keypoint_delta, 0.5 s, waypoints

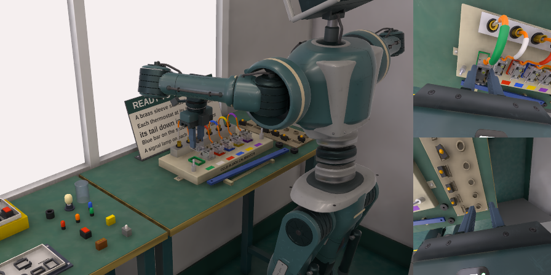R 371 722 1895, 0 100 1, 70 -1 71, 31. L -34 749 1582, 0 100 0, 70 0 72, 24. Base. Camera 849, 0 42 91, 100 0 0

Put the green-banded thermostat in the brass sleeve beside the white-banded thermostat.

R500500500 L500513500494500493507500506
